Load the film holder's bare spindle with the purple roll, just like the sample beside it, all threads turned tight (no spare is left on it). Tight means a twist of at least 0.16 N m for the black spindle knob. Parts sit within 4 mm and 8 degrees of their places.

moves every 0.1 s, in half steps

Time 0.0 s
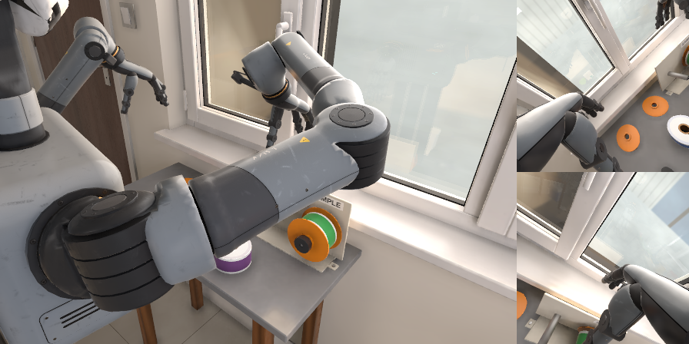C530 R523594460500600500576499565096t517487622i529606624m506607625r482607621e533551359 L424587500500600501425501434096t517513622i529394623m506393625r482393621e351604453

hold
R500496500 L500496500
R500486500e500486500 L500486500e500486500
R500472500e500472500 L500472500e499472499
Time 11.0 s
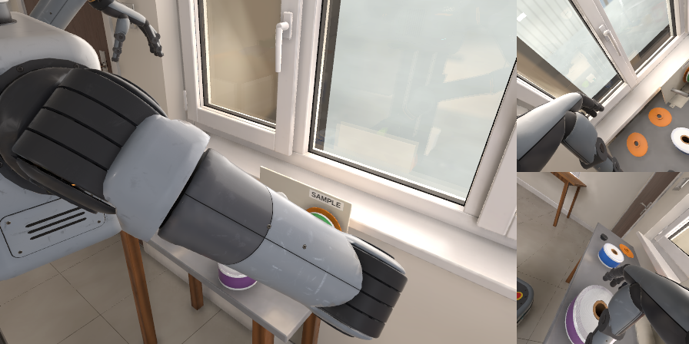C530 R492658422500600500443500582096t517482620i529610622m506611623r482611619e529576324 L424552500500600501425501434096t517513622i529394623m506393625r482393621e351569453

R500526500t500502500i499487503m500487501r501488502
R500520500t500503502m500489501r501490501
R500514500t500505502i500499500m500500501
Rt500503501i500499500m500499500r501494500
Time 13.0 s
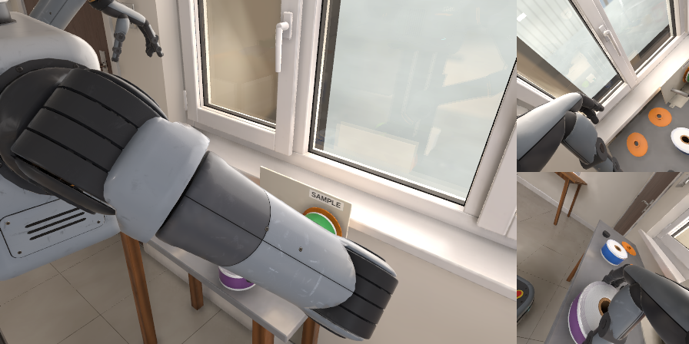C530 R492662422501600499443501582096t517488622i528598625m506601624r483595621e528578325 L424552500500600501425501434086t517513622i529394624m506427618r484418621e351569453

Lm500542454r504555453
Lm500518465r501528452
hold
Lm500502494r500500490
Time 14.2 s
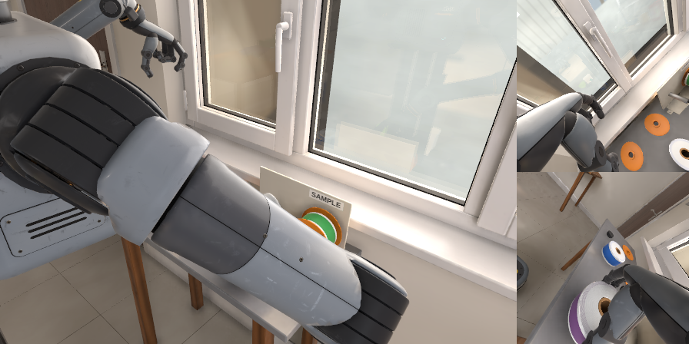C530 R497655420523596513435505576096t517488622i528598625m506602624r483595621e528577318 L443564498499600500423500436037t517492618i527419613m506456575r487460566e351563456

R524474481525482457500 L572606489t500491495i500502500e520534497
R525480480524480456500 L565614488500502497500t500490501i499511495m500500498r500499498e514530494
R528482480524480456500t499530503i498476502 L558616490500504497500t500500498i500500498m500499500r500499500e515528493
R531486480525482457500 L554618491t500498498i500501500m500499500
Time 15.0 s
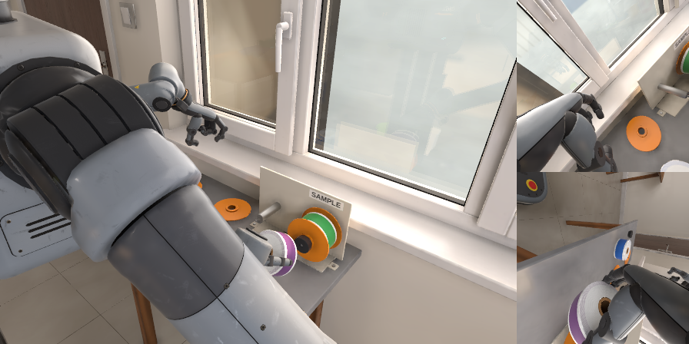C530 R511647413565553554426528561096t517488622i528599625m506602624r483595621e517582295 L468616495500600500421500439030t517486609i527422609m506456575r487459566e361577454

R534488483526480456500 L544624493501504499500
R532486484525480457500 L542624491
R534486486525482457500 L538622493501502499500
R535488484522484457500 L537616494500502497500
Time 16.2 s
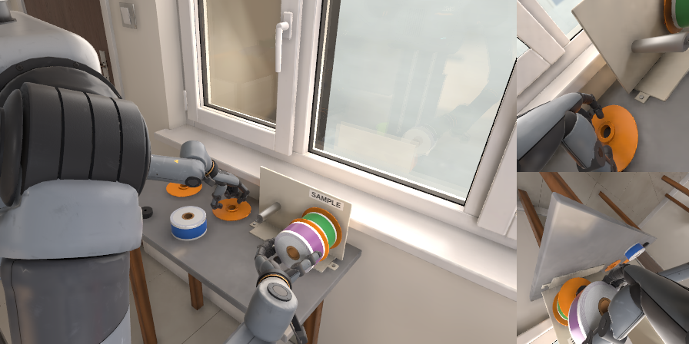C530 R525641406564500577433549556096t517488622i528599625m506602624r483595621e468599286 L483665492500600500418500443030t517486609i527422609m506456575r487459566e383595444

hold
Rt498528503i498475502
L500500500
L501502504
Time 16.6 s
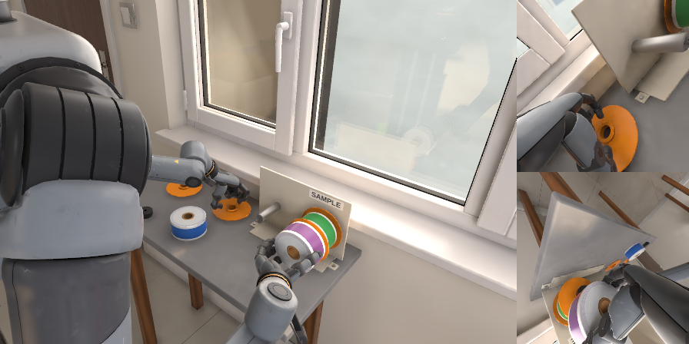C530 R525641406564500576433549556096t517488622i528598625m506602624r483595621e469599286 L483666492500600500418500443030t517486609i527422609m506456575r487459566e383595444

L504504507
L504506507
L504506507
L503506508
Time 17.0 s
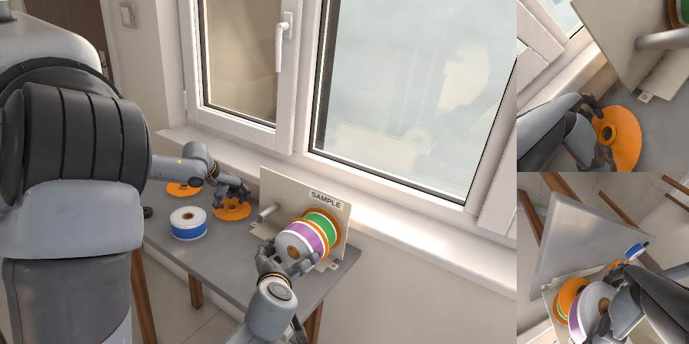C530 R526641406564500576433549556096t517488622i528598625m506602624r483595621e469599286 L484667494500600500418500443030t517486609i527422609m506456575r487459566e384595445

L503506506
L501506501
L500508500
L499508501
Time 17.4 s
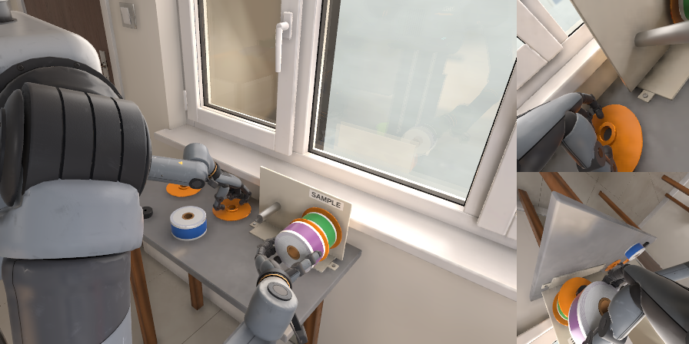C530 R525641406564500576433549556096t517488622i528598625m506602624r483595621e469599286 L484669495500600500418500443030t517486609i527422609m506456575r487459566e386595445

L500508500
L499510499
L499510499
L500508500
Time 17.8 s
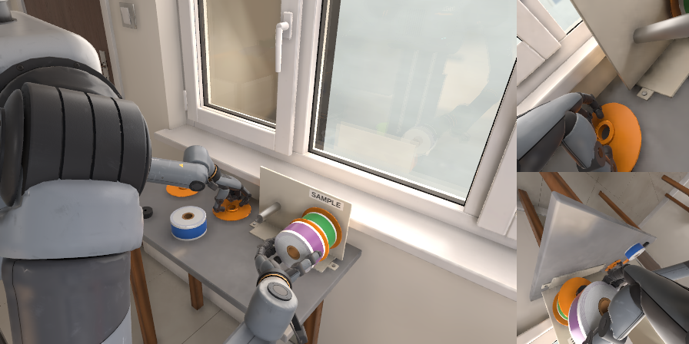C530 R525641406564500577433549556096t517488622i528598625m506602624r483595621e469599286 L484670495500600500418500443030t517486608i527422609m506456575r487459566e386596444

Rt498527503i498475502 L500500500
Li500499501
hold
hold
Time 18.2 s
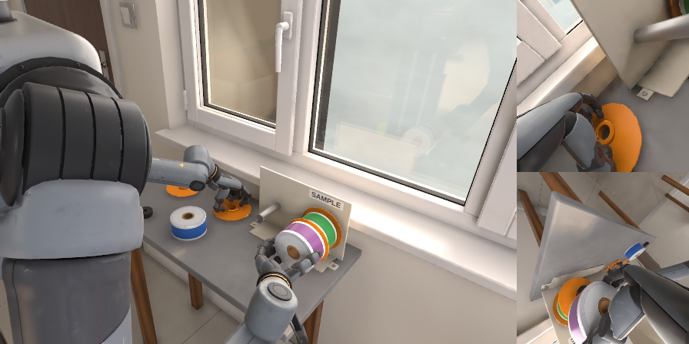C530 R525641406564500576433549556096t517488622i528598625m506602624r483595621e469599286 L484670495500600500418500443030t517486609i527422609m506456575r487459566e387596444

hold
hold
Lt500497499i500502500
Lt500495499i500505499
hold
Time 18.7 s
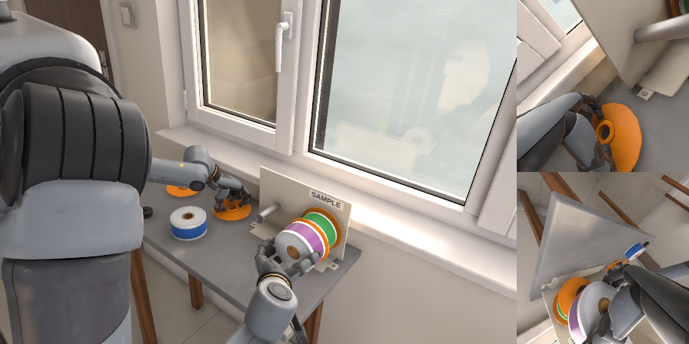C530 R525641406564500576433549556096t517488622i528598625m506602624r483595621e469599286 L484670495500600500418500443026t517483608i527425609m506456575r487459566e387596444

Lt500495500i500505500
L499500499i500505500
Li500505500
Rt498526503i498475501 L500502500t500502500i500501500
Lt500499499i500502499m500500499r500500499
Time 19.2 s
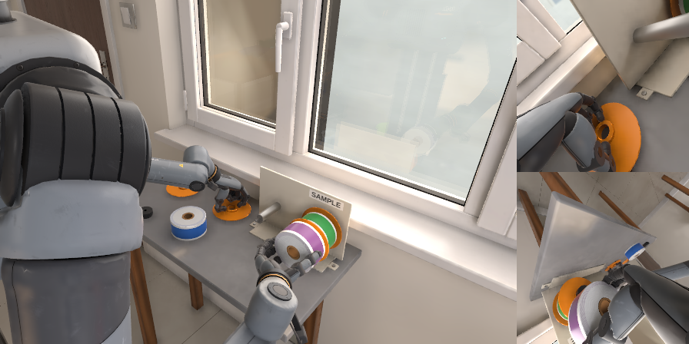C530 R525641406564500576433549556096t517488622i528598625m506602624r483595621e469599286 L484670495500600500418500443021t517481608i526429609m506456575r487459566e387596444

Lt501497499i500502499m500500497r500500497
Lt501495499i500504499
Lm500500497r500500497
L500502500m500500497r500500497
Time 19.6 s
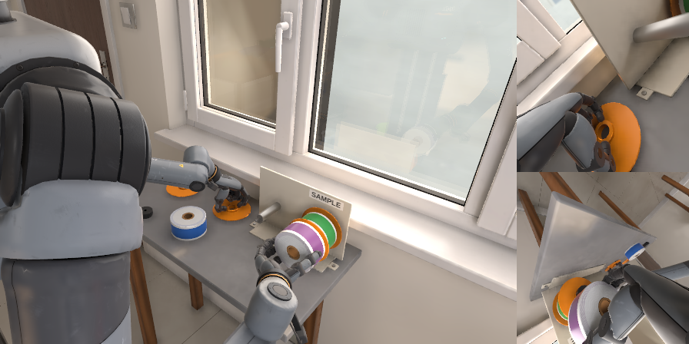C530 R525641406564500576433549556096t517488622i528598625m506601624r483595621e469599286 L484670495500600500418500443020t517480607i526429609m506456572r487459563e387596444

Lm500500497
hold
hold
hold
L499494496
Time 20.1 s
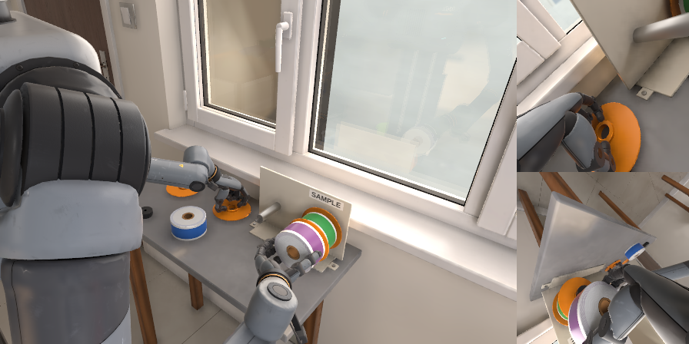C530 R525641406564500577433549556096t517488622i528598625m506601624r483595621e469599286 L484670495500600500418500443020t517479607i526429609m506456569r487459561e387596444

L497488492504502501500
Rt498525503i498475502r500493501 L496476484511508503500
L497462477516514504500t500496499i499506498m500500498r500499499
L497454472523522508500t500495499m500500497r500499498
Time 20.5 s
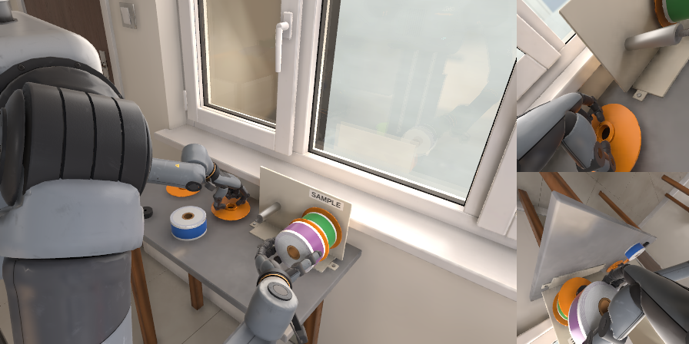C530 R526641406564500576433549556096t517488622i528598625m506601624r483595622e469599286 L483665492498600507415502447020t517479608i526430609m506456568r487459561e383596443

L500448469530528510500r500499497
L500450466534532511500t501496499i500505499m500499498
L501452465537534511500m500499498r500499498
L503454466538534512500t501495498i500506498
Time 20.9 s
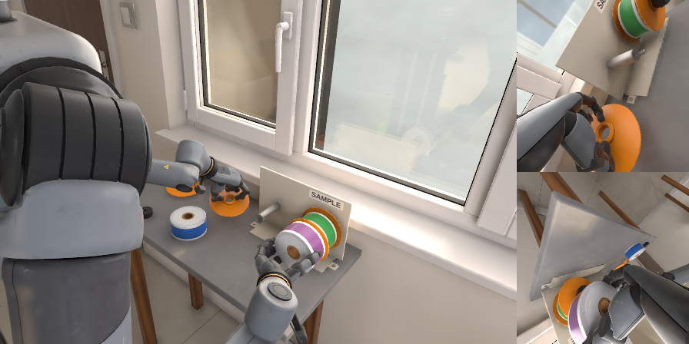C530 R526641406564500577433549556096t517488622i528598625m506601624r483595622e469599286 L483654485495594533405506470020t517479608i526430609m506455565r487458558e376594444

L504456465537532514500t501494498
L505456463537532514500t501495498m500500499r500500499
L504458462538534512500
L504462459537534511500t501496499i500505498
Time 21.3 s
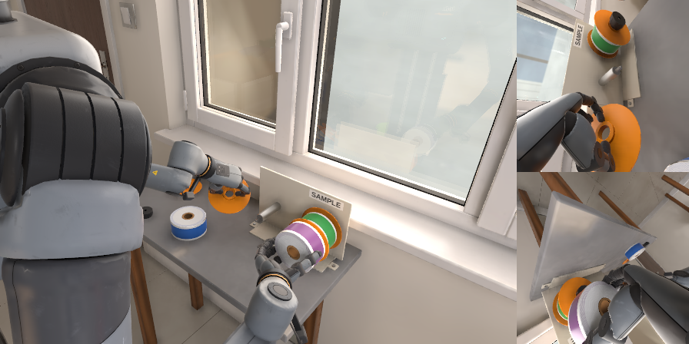C530 R526641406564500576433549556096t517488622i528598625m506601624r483595622e469599286 L484644478498580560400501496020t517479608i526430609m506455564r486457557e373591446

L505464458537534511500t501497499i500504498m500500501r500500501
L507468456538534512500m500500502r500501502
L508472455537534514500t500498499m500501503
L511478452535534512500i500504499r500501502e504488516
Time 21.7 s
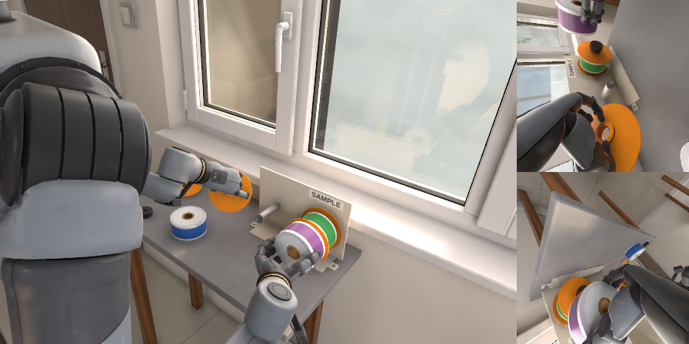C530 R525641406564500576433549556096t517488622i528598625m506601624r483595622e469599286 L486636469510560579403490520020t517479608i526430609m506455565r487458558e371589448

L512484450538534512500e506492514
L511494449538534512500e510498507
L514504449537534511500e513502504
L514514452537534511500m500500501e516504504
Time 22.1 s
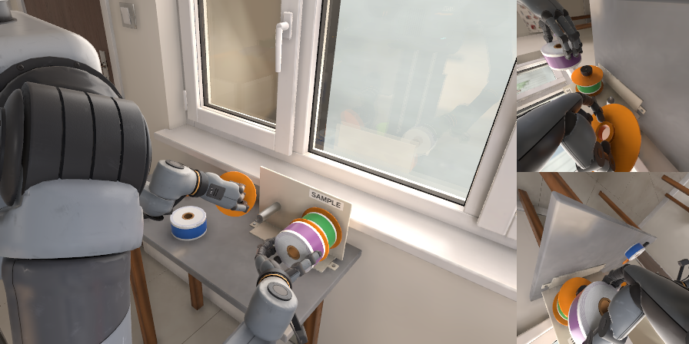C530 R525641406564500576433549556096t517488622i528598625m506601624r483595622e469599286 L489634458528537589412472539020t517479608i526430609m506456567r487459559e373588450

L514524455538534512500t501497499e520504503
L514534460537534514500i500505498m500500499
L517540466535534512500t501496499r500499499
L517546474534532511500i499506498m500499498r500499498
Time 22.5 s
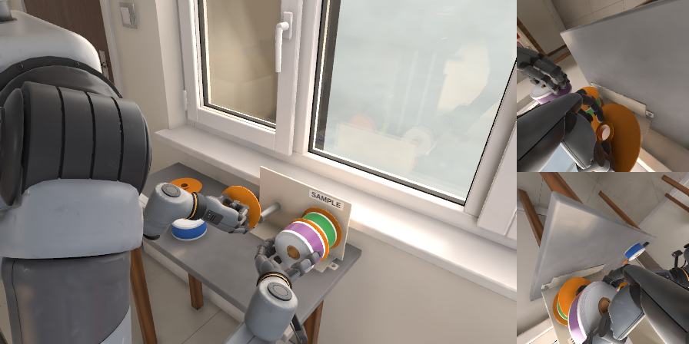C530 R525641406564500577433549556096t517488622i528598625m506601624r483595622e468599286 L493639450545517587425454548020t517479608i526430609m506456567r487459559e378589450

L518548481533530510500t500495498m500499498
L518546487526524508500t500494498i499507497m500499498r500499498
L518538493518516507500
Ri498474501m500484500r500494501 L513528498510510504500
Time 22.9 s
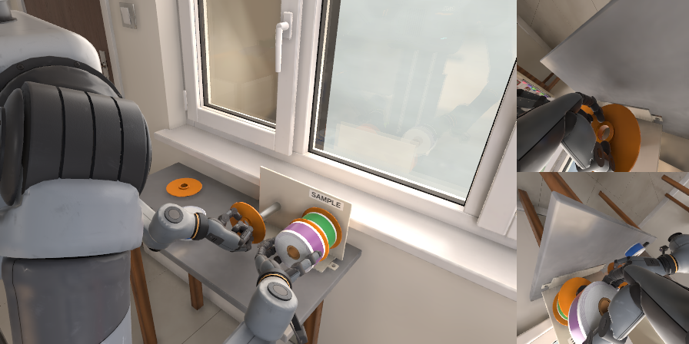C530 R525641406564500576433549556096t517488622i528598625m506601624r483595622e468599286 L498650446562501578439437549020t517479608i526430609m506455564r486457557e384591450

L510516501504506501500
L504508501t501495499i499506498
L500502500499500501500t501497499i500504498
Lt501498499m500501501r500501501
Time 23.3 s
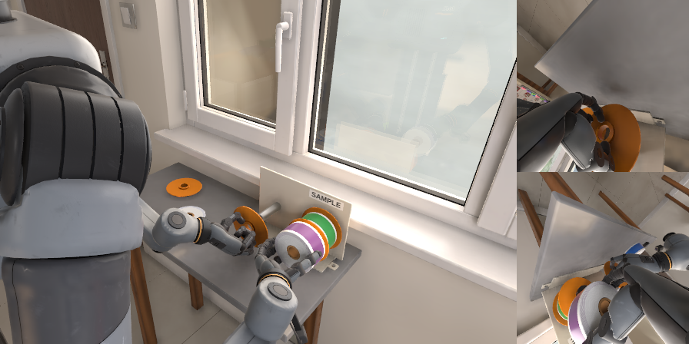C530 R525641406564500576433549556096t517488622i528598625m506601624r483595622e468599286 L500652446564500577441436549020t516479608i526430609m506455564r486457557e386592450

Lm500501502r500501502
Ri498474501r500495500 L500498500i500504499m500501503r500501503
L501498501
L503496506
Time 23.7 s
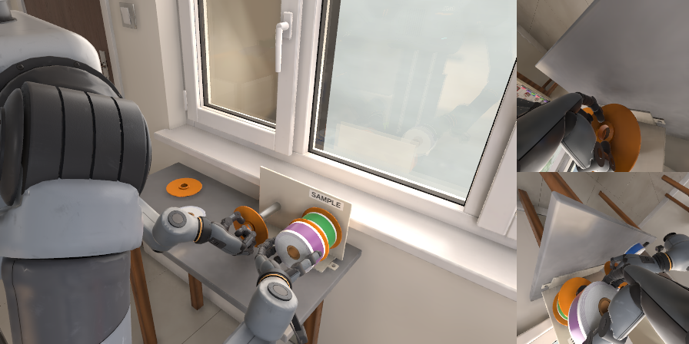C530 R525641406564500576433549556096t517487622i528598625m506601624r483595622e468599286 L500652446564500577441436549020t517479608i526430609m506456567r487458559e386592450

L504496510
L507496513499502501500
L511496517
Rt499525503i498474501r500494501 L516496521
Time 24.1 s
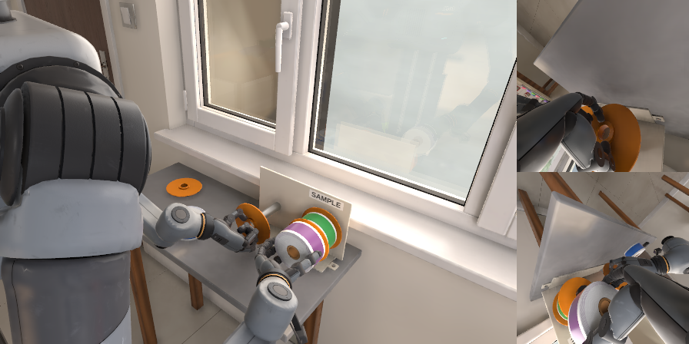C530 R525641406564500576433549556096t517487622i528598625m506601624r483595622e468599286 L502651449565501576442436550020t517479608i526430609m506456567r487458560e386591451

L516498518
L513498515
L509500511
Ri498474501r500495500 L504500507
